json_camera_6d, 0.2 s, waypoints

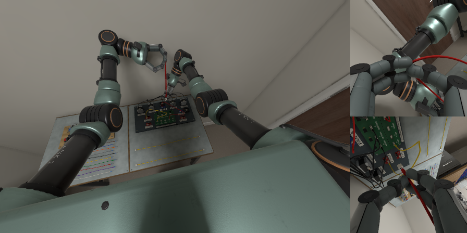R -62 -125 720, -44 76 48, 9 56 -82, 0, tips 0 -8 146, 12 4 148, -12 1 146. L -37 -244 517, 96 22 18, -25 96 15, 0, tips 0 6 130, 12 -3 131, -12 -3 131. Base. Camera 812, 0 -51 -86
{"right": {"position": [-0.062, -0.125, 0.720], "rotation": [0.895, 0.314, 0.317, 0.092, 0.565, -0.820], "gripper": 0.000, "thumb": [0.000, -0.008, 0.146], "index": [0.012, 0.004, 0.148], "middle": [-0.012, 0.001, 0.146]}, "left": {"position": [-0.037, -0.244, 0.517], "rotation": [0.142, 0.191, -0.971, -0.249, 0.957, 0.151], "gripper": 0.000, "thumb": [0.000, 0.006, 0.130], "index": [0.012, -0.003, 0.131], "middle": [-0.012, -0.003, 0.131]}, "base": [0.000, 0.000, 0.000]}

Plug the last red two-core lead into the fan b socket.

{"right": {"position": [-0.065, -0.125, 0.722], "rotation": [0.896, 0.313, 0.316, 0.093, 0.564, -0.820], "gripper": 0.000, "thumb": [0.000, -0.002, 0.143], "index": [0.012, -0.003, 0.145], "middle": [-0.012, 0.000, 0.145]}, "left": {"position": [-0.042, -0.245, 0.519], "rotation": [0.142, 0.189, -0.972, -0.248, 0.957, 0.150], "gripper": 0.001, "thumb": [0.000, -0.009, 0.118], "index": [0.012, 0.009, 0.122], "middle": [-0.012, 0.009, 0.122]}, "base": [0.000, 0.000, 0.000]}
